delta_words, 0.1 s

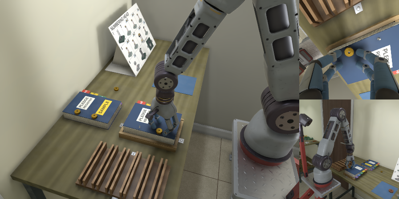R 82 663 622, 4 100 6, -77 -1 64, 35, tips 18 -26 146, 18 25 147, -18 25 147, -18 -25 146. Base. Camera 747, 3 65 76, 100 -5 0

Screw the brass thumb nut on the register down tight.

R left 8 away 3 ccw 29 open 1t500500500i500500500m500499499r500500500 B500500500
